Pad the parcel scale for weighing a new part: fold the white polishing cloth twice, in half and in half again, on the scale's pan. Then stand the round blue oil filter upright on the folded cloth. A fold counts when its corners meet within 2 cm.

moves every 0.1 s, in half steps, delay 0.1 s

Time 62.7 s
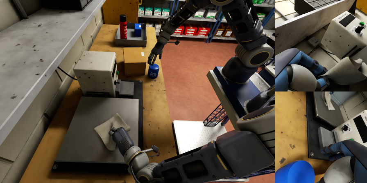C549 R534619426500600500436500424081t513490603i518588605m504589605r490590602e582515402 L484626301449565556544576452000t512470603i518460605m503462605r489461602e575561275

L523536467512490511500
L519524477506494506500
L513512487502496502500
L506504494
hold
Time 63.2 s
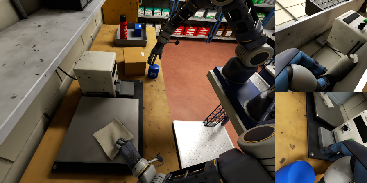C549 R533619426500600500436500424081t513490603i518588605m504589605r490590602e582515402 L488632295442559557542581459000t512470603i518460605m503462605r489461602e578567270

hold
hold
hold
hold
L500496502
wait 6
R497494488t500515501i500489501m500489500r500489500
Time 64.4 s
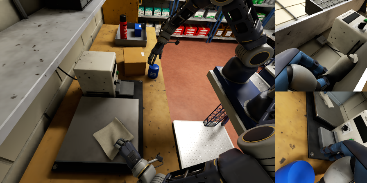C549 R533619426500600500436500424081t513490603i518588605m504589605r490590602e582515402 L488632295442559557542581459000t512470603i518460605m503462605r489461602e578567270

R491490470t500517501i500488501m500488500r500488500
R484486445500502500500i500488500m500488500r500489500
R477484425500504500500t500512500i500491499m500488500r500489500
R472480413500504502500t500513500i500490500m500488500r500488500
R470478407t500513500i500488500m500488500r500488500
